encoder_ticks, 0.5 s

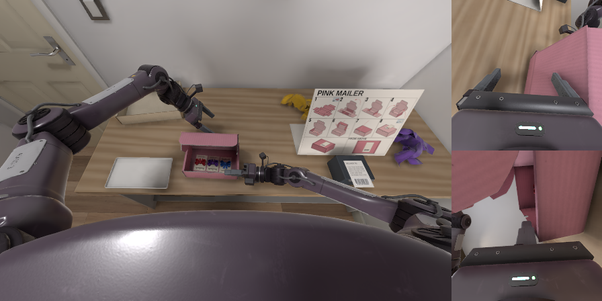R joints 21 50 -69 96 -16 30 114, 370 -8 929, 13 97 -21, 1 -21 -98, 0. L joints 71 33 -79 67 -65 24 41, 563 62 1015, -7 -67 -74, -99 -7 16, 110. Torso joints 858. Base. Head 0 60. Camera 118 -1 1552, 50 0 -87, 0 -100 0
2284,2615,1266,3141,1861,2387,3342,0,2852,2420,1145,2810,1311,2316,2511,110,858,0,0,2048,2049,2730

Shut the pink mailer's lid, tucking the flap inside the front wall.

2288,2608,1258,3130,1851,2369,3340,0,2779,2419,1179,2815,1278,2303,2694,110,857,0,0,2048,2049,2730
